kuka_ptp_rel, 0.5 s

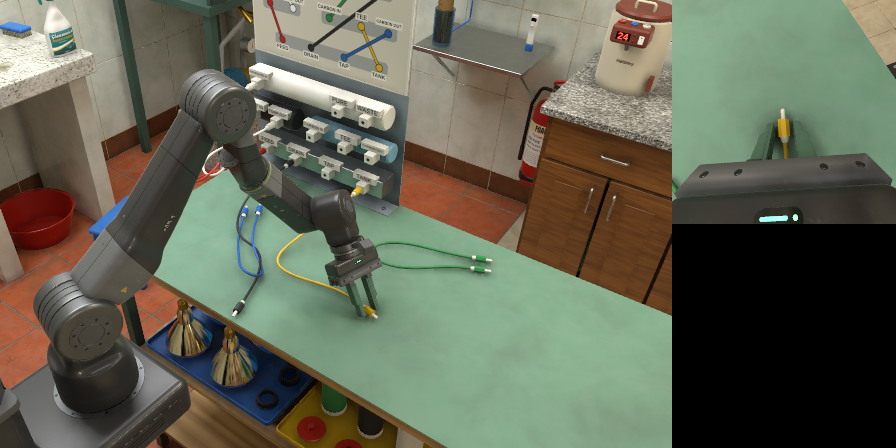R joints 15 52 90 -46 49 125, 528 -295 16, -14 -52 -84, -96 27 0, 26. Torso joints 424. Base. Camera -306 -812 979, 65 47 -60, 60 -80 2

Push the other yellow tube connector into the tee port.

PTP_REL {A1 -1.34, A2 -2.17, A3 -0.10, A4 1.41, A5 2.03, A6 -1.38}
GRIP(0.0)
